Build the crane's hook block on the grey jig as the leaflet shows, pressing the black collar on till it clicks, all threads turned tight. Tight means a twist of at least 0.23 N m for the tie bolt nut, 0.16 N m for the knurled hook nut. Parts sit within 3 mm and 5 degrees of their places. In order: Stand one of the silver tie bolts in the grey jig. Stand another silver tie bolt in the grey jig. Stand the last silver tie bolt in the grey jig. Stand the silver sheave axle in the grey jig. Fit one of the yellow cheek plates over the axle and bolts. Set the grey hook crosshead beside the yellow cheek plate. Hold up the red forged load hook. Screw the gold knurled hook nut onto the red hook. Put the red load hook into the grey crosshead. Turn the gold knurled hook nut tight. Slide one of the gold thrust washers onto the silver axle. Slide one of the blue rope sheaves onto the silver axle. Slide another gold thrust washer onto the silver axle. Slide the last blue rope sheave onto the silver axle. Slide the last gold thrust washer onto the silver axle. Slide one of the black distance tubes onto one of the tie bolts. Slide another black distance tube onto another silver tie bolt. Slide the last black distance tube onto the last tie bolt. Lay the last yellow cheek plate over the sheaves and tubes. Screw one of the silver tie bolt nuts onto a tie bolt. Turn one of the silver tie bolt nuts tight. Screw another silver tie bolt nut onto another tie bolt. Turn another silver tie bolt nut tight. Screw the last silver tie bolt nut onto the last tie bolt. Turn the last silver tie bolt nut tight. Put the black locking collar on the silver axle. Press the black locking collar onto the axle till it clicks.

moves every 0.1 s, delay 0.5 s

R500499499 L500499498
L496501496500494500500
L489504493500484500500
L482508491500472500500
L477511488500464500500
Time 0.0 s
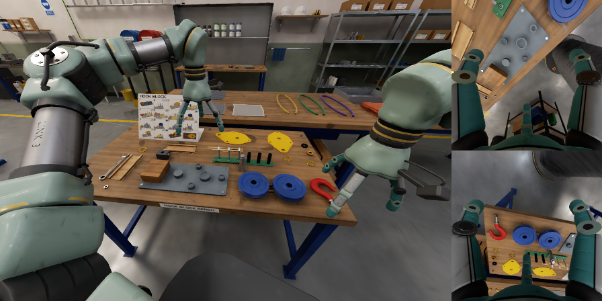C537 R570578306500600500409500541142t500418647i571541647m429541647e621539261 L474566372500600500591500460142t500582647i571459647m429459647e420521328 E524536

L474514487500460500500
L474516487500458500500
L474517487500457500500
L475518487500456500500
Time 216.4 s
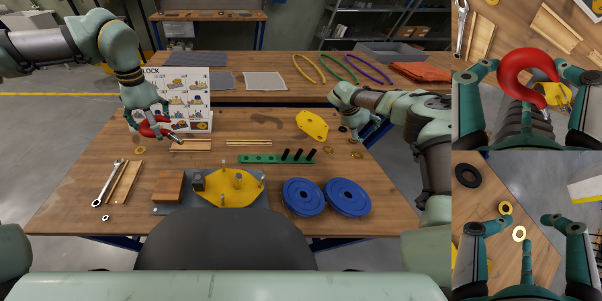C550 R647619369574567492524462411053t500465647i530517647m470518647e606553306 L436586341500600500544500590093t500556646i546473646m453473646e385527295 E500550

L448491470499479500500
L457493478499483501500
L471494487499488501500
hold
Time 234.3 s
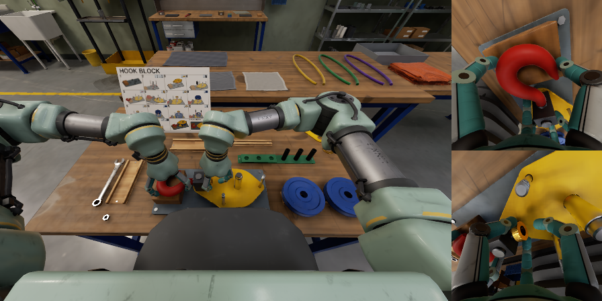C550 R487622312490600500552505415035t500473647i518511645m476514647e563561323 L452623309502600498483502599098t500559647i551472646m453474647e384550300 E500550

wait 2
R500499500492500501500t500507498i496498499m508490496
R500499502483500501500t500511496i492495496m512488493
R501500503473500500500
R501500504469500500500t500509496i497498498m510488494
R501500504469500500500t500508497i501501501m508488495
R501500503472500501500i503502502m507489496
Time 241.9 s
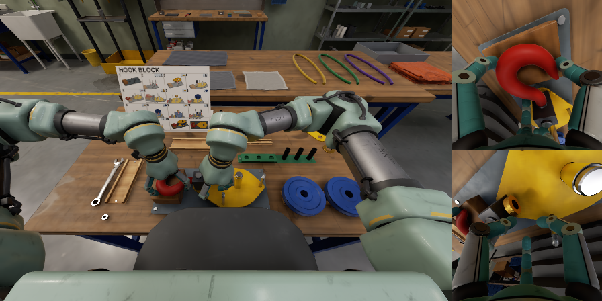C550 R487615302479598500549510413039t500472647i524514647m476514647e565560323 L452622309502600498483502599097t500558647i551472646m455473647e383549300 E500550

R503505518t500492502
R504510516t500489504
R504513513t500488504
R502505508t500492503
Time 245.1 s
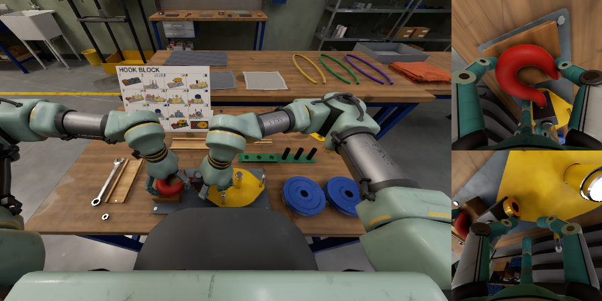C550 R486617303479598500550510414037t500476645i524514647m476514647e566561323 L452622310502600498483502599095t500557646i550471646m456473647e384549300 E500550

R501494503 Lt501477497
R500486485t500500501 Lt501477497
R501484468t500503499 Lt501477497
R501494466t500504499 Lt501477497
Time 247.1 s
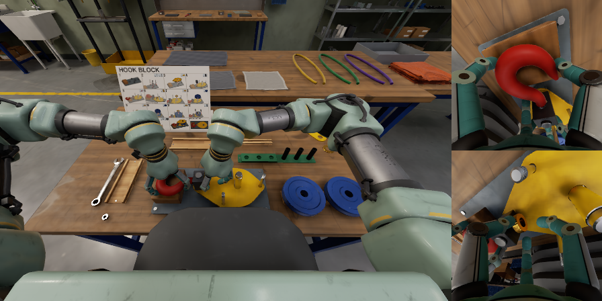C550 R486619310479598500549511414042t500468647i524514647m476514647e567562322 L452622310502600498483502599095t500556646i550471646m456473647e383549300 E500550

R501504506 Lt501476497
R502500512 Lt501476498
R502500515 Lt501476497
R503502517t500495501 Lt501476497
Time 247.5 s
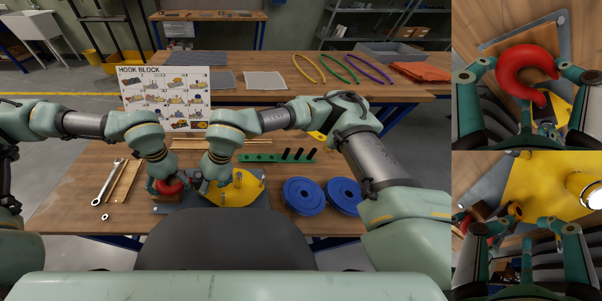C550 R486615304479598500549510414041t500469648i524514647m476514647e566560323 L452622310502600498483502599095t500557646i550472646m456473647e383549300 E500550

R503505518t500492502 Lt501476497
R503510517t500490503 Lt501476498
R504513514t500489504 Lt501476498
R502506509t500492503 Lt501476498
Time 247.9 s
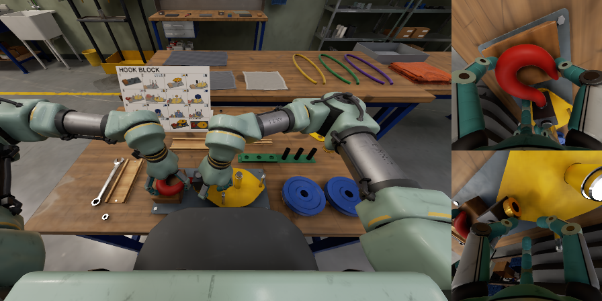C550 R486617303479598500550510414037t500476646i524514647m476514647e565561323 L452622310502600498483502599095t500557646i550472646m456473647e384549300 E500550

R501493503t500496502 Lt501476498
R500485485t500499501 Lt501476498
R501483468t500503499 Lt501476498
R501489467t500505499 Lt501476497
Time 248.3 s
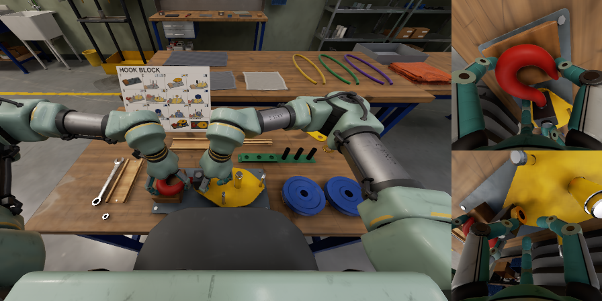C550 R486617309479598501549511414037t500475645i524514647m476514647e567561323 L452622310502600498483502598095t500557646i550471646m456473647e384549300 E500550

R502493478t500505499 Lt501476497
Lt501476498
Lt501476498
Lt501476497
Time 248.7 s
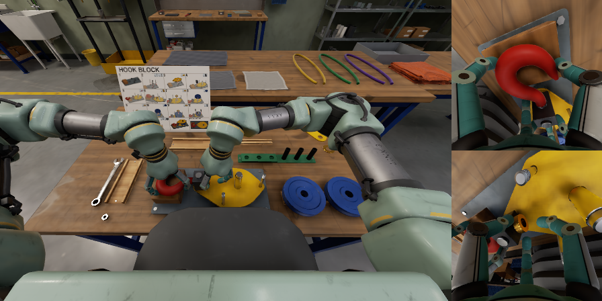C550 R486617310479598500549510413043t500467648i524514647m476514647e567561322 L452622310502600498483502599095t500557647i550472646m456473647e383549300 E500550

R501499499 Lt501476497m519515496
R501502498 Lt501476497
R501508497 Lt501476497
R501510500500499500500 Lt501476498
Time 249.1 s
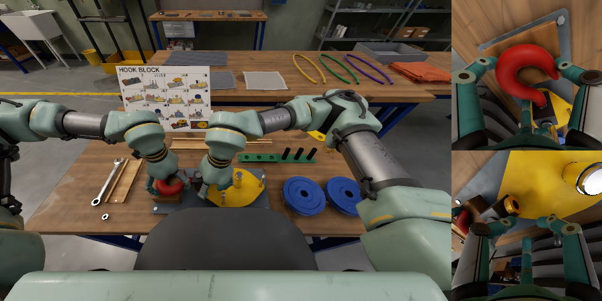C550 R486614302479598500549510413039t500472647i524514647m476514647e565559323 L452622310502600498483502599095t500557647i550472646m456473647e384549300 E500550

R501507505 Lt501476498
R501502511 Lt501476497
R502499514t500498500 Lt501476497
R502501516 Lt501476498
R502503517t500493502 Lt501476497i468521493
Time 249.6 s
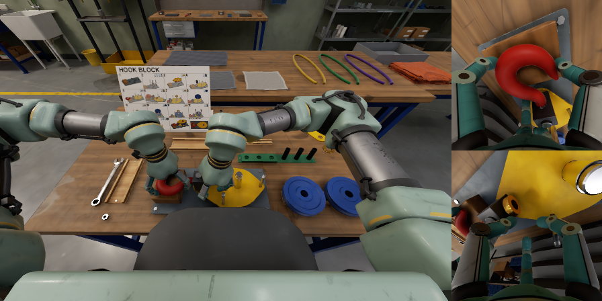C550 R486615302479598500549510413039t500472647i524514647m476514647e565560323 L452622310502600498483502599095t500557647i550472646m456473647e384549300 E500550

R503508516t500491503 Lt501476497
R503512515t500489504 Lt501476498
R503510511t500489504 Lt501476498i469522494
R501500507t500493503 Lt501476498
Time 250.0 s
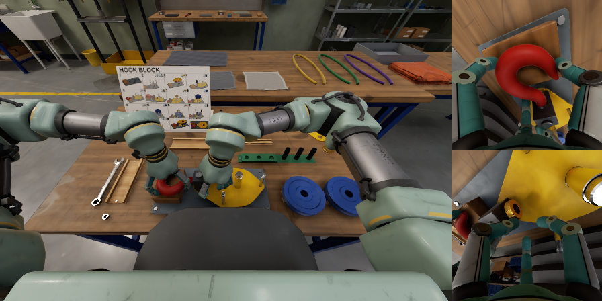C550 R486616305479598499551510414035t500478645i524514647m476514647e566561323 L452622310502600498483502599095t500557647i550471646m456473647e384549300 E500550

R501489494 Lt501476497
R501483475t500502500 Lt501476497
R501489465t500505498 Lt501476497
R501500470t500505498 Lt501476498
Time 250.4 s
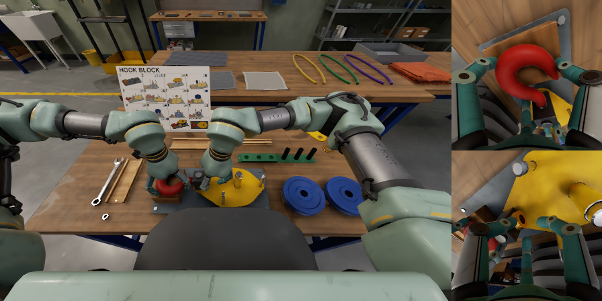C550 R486618310479598500550511414040t500471646i524514647m476514647e567561323 L452622310502600498483502599095t500557647i550472646m456473647e383549300 E500550

R501506486 Lt501477498
R502505500 Lt501477498
R501501509 Lt501476498
R502500514 Lt501476497
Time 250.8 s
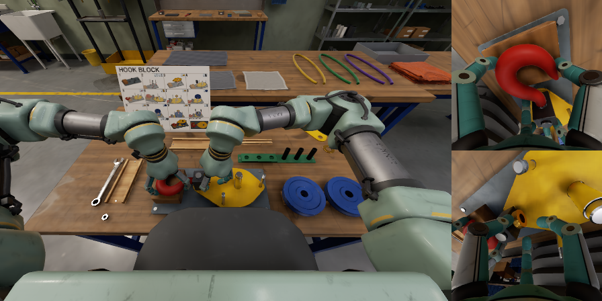C550 R486616307479598500550510414042t500468648i524514647m476514647e567560323 L452622310502600498483502599095t500557647i551472646m456473647e383549300 E500550

R502501516 Lt501476497
R503503518t500495502 Lt501476497i468521493
R503508517t500492503 Lt501476498
R504513515t500491504 Lt501476497
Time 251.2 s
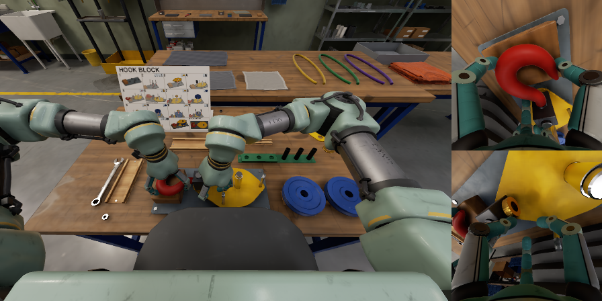C550 R486617302479598500550510414038t500473646i524514647m476514647e565561323 L452622310502600498483502599095t500557647i550472646m456473647e384549300 E500550

R503510511t500492504 Lt501476498
R501499507 Lt501476497
R501489494 Lt501476497
R501484475 Lt501476497
